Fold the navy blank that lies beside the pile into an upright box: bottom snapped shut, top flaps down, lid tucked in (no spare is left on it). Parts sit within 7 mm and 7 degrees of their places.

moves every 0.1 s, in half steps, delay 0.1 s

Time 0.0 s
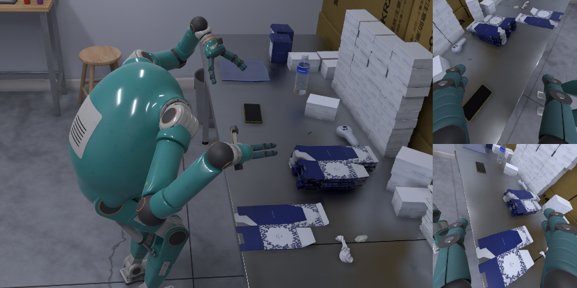C533 R537720569542548577589462475126t500425646i512574647m488574647e465748532 L522719712555563446421518441126t500575645i512426647m488426647e465739786

hold
R500496500e508502501 L500496500
R500486500e521504503 L500484500e491476505
R499472499e530498503 L499470499e484456506
R499458499501500499500e532486503 L499456499501500499500e481444506
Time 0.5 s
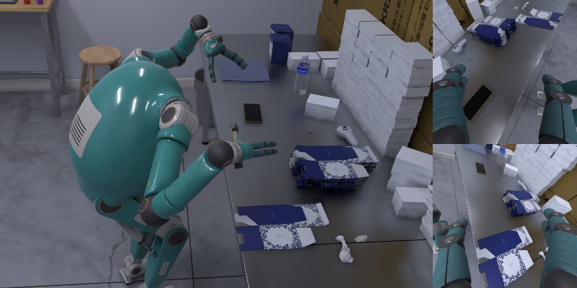C533 R537716569542548577589462475126t500425646i512574647m488574647e469748532 L522715712555563446421518441126t500575645i512426647m488426647e464734787

R497448500e533474501 L497446500e484438503
R497444500e533466498 L499440501e486434502
R499446499499500499500e528466499 L500444500500500497500e484438500
R500452500e521468500 L499452499e483446499
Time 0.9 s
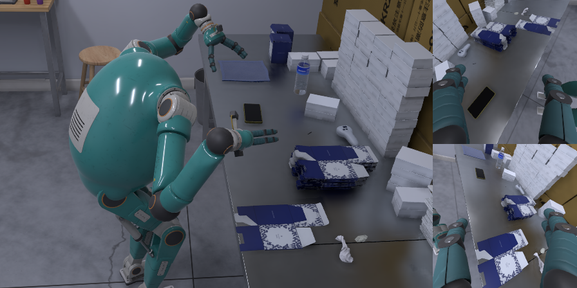C533 R536704568543547577588461475126t500425646i512574647m488574647e476741532 L522703712556563446421520441126t500575645i512426647m488426647e461720787

R500458500501500499500e517470501 L499458499e482450497
R499460499e515470502 L499458499e480450496
R499462499e515470502 L500460500e479452494
R500460500e518468503 L500460500e478452493
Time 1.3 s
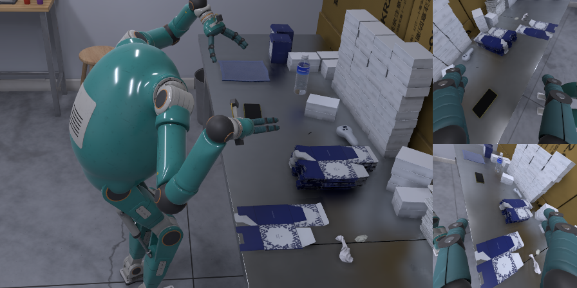C533 R536695568543546577588460475126t500425646i512574647m488574647e479735532 L522693712556563446421520441126t500575645i512426647m488426647e457709787

R499460501e518468503 L500460500e475452493
R500462500e518468503 L500462500e472452490
R500466500499500501500e517470504 L501470501e468454488
R503476500e514474507 L503482500500500503500e464460486
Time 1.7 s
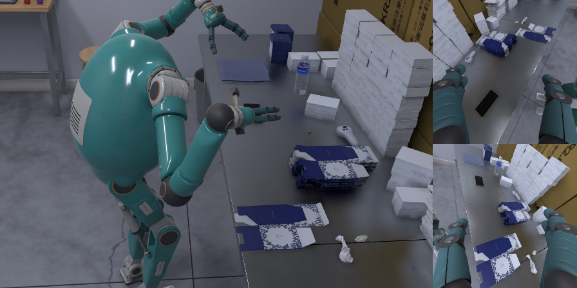C533 R536687568543546578588460475126t500425646i512574647m488574647e484728533 L522685712556563446421520441126t500575645i512426647m488426647e451698784

R505490503497500503500e514486507 L504500502498500504500e472478490
R505502503498502504500e510496505 L504508502
Re504502502
R499498499500500500500
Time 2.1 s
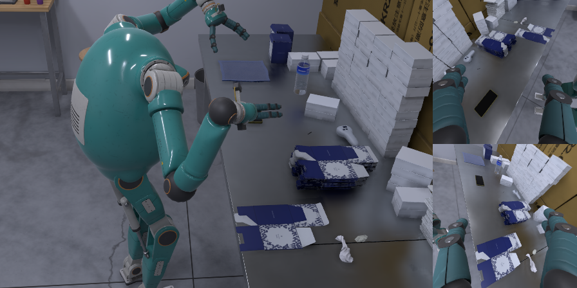C533 R537686569542548577589462475126t500425646i512574647m488574647e485726534 L523686712555564445421517441126t500575645i512426647m488426647e447696783

hold
hold
L499496501
hold
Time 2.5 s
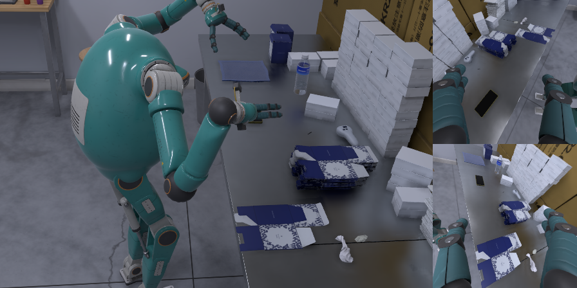C533 R537686569542548577589462475126t500425646i512574647m488574647e485726534 L523685712555563446421518441126t500575645i512426647m488426647e447696783

R500498500 L500498500
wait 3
B500499498
B498495492
B497490483
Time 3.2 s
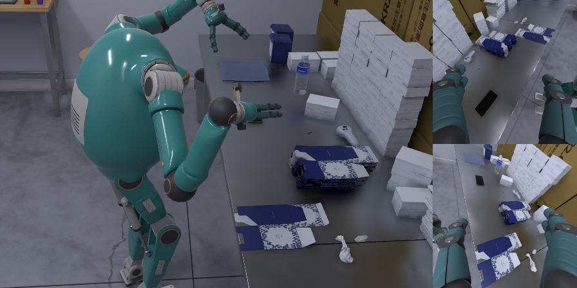C533 R537686568542548577589462475126t500425646i512574647m488574647e484726532 L523685712555563445421518442126t500575645i512426647m488426647e449695782

B495485473
B493481465
B491477458
B490473451
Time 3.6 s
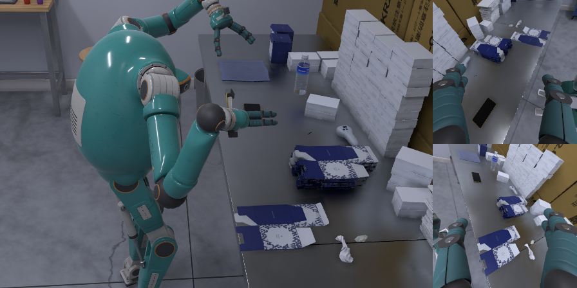C533 R530686552549548572586462467126t500425646i512574647m488574647e473726520 L529685697550563441416518449126t500575645i512426647m488426647e462695772

B488470445
B487467440
B486465437
B486464435
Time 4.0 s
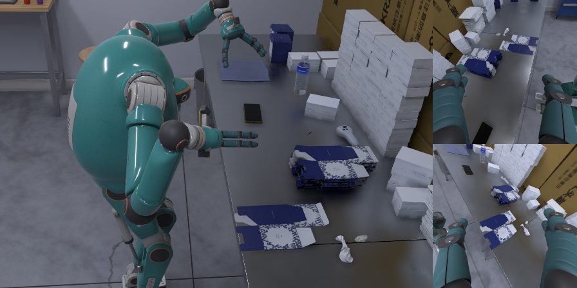C533 R512686524561548563579462453126t500425646i512574647m488574647e450726501 L536685666539563433408518464126t500575645i512426647m488426647e484695751

B486464434
B486465434
B486465436
B487467439
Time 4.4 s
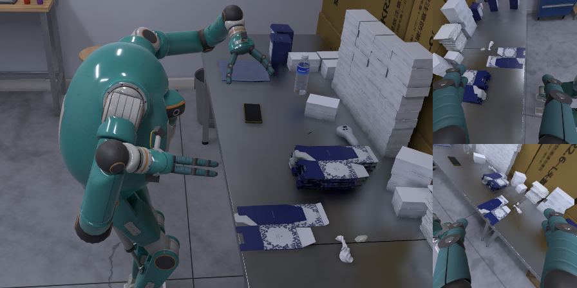C533 R487686495572548550569462438126t500425646i512574647m488574647e421726485 L538685629525564427403518483126t500575645i512426647m488426647e504695723

B488469443
B489472449
B490476455
B492480463
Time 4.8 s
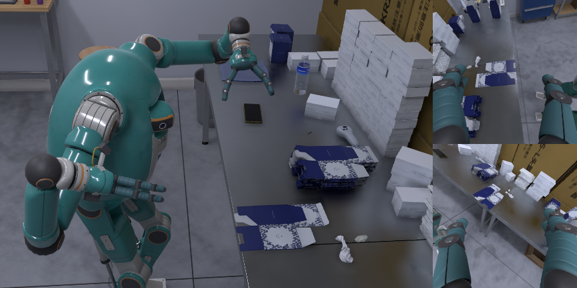C533 R461686475579548537557462427126t500425646i512574647m488574647e396726477 L533685599512564424402518499126t500575645i512426647m488426647e515695699

B495484471
B497489480
B498494489
hold
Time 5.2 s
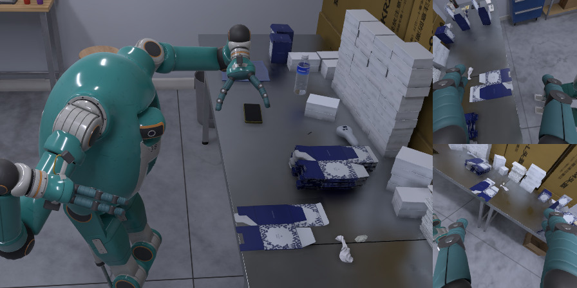C533 R447686467582548531551462423126t500425646i512574647m488574647e385726474 L530685585506564423402518507126t500575645i512426647m488426647e519695688

hold
hold
hold
hold
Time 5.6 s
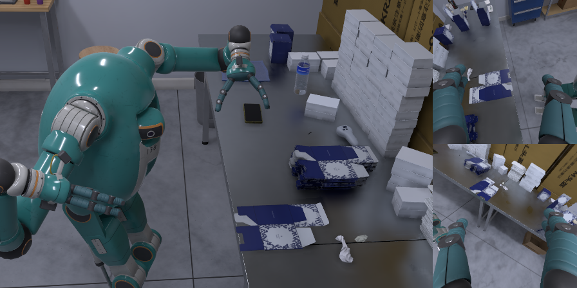C533 R447686467582548531551462423126t500425646i512574647m488574647e385726474 L530685585506563423402518507126t500575645i512426647m488426647e519695688

hold
hold
hold
R514498504510500499500t500502501i500499501m500499501e487496503 L510516496501490501500
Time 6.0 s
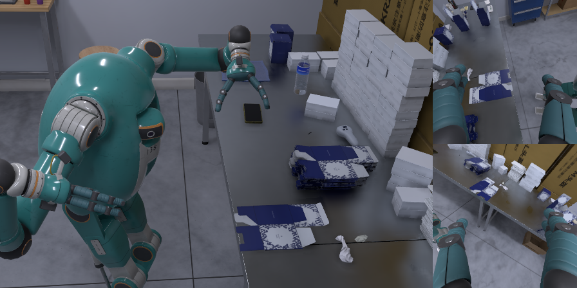C533 R447686467582548531551462423126t500425646i512574647m488574647e385726474 L530685585506563423402518507126t500575645i512426647m488426647e519695688

R526494509519500497500t500508503i500494502m500494502e475494508 L522534494500480503500
R532492512524502497500t500505501i500497501m500497501e473492508 L530548492501472504500
R535490515526502496500t500511503i500491502m500491502e475492508 L536552489501466504500
R536492514529502496500t500498498i500500499m500500499e491500505 L538558488501464504500
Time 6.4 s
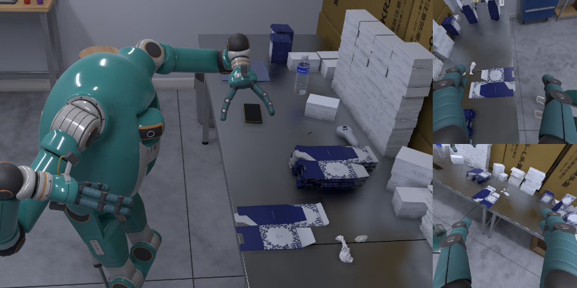C533 R453684470583541537550474417120t500432648i512569648m488569648e380724476 L536695584519565426402515488126t500575645i512426647m488426647e518699689

R535492512529500496500t500499498i500499498m500499498e504506502 L538556488501466504500
R535492512529500496500t500498497i500500498m500500498 L539562487502464506500
R533490513529500496500t500502499i500498499m500498499 L540558488501464504500
R532490515528500499500t500504499i500496499m500496499 L538558488501464504500
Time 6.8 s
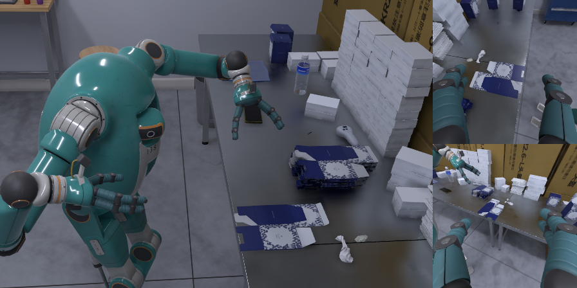C533 R461682473584530545549491414117t500433646i512566647m488566647e382726476 L545707581536566434408512462126t500575645i512426647m488426647e518704685

R530492513528500499500t500504500i500496500m500496500 L538558488501464504500
R530492513530500500500t500504500i500496500m500496500 L539558487503464503500
R530490513530500500500t500507500i500495500m500495500 L540558488503464503500
R529490512530500500500t500502500i500495500m500495500 L540558488501464504500
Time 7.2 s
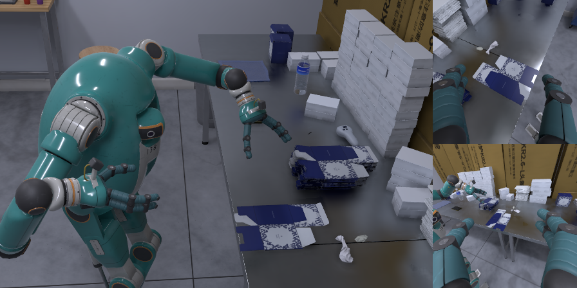C533 R468680476584520551550511414106t500439646i512561647m488561647e384727475 L554720579550568446421510439126t500575645i512426647m488426647e518711678

R529490512531498499500t500505500i500495500m500495500 L539558487501464504500
R529492512533498501500t500501500i500495500m500495500 L539558487501464504500
R528492510531498502500t500506500i500495500m500495500 L539558487501466504500
R526492512530498503500i500495500m500495500 L539558487502466506500
